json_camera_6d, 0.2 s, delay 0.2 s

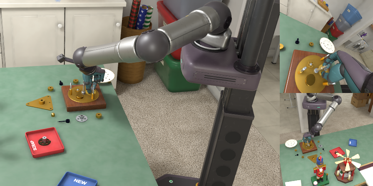R -204 -21 1710, -6 83 56, 26 -53 81, 16, tips 14 30 124, 23 60 125, 6 61 126, -10 42 56, -22 41 51. Base. Camera 977, 11 -84 -54
{"arm": {"position": [-0.204, -0.021, 1.710], "rotation": [-0.965, -0.195, 0.177, 0.255, -0.529, 0.809], "gripper": 0.016, "thumb": [0.014, 0.030, 0.124], "index": [0.023, 0.060, 0.125], "middle": [0.006, 0.061, 0.126], "ring": [-0.010, 0.042, 0.056], "little": [-0.022, 0.041, 0.051]}, "base": [0.000, 0.000, 0.000]}

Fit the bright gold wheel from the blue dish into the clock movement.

{"arm": {"position": [-0.202, -0.030, 1.705], "rotation": [-0.965, -0.195, 0.177, 0.255, -0.529, 0.809], "gripper": 0.024, "thumb": [0.014, 0.027, 0.124], "index": [0.023, 0.067, 0.125], "middle": [0.006, 0.066, 0.125], "ring": [-0.010, 0.040, 0.063], "little": [-0.022, 0.041, 0.057]}, "base": [0.000, 0.000, 0.000]}
